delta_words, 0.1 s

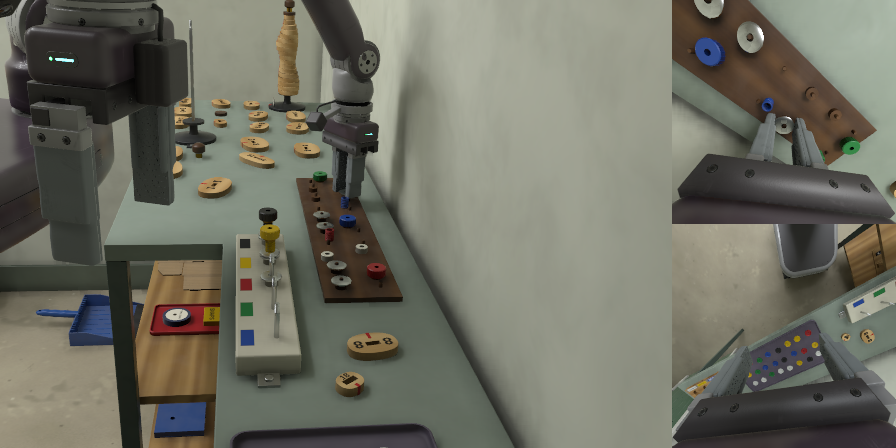R -136 178 424, 0 100 0, 20 0 98, 94. L 41 409 1135, 0 100 -1, -61 0 79, 26. Base. Camera 442, 2 39 92, 100 -5 0

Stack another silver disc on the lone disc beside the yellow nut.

R right 0 tipaway 0 L left 5 up 26 near 17 cw 1 close 3 B500500500
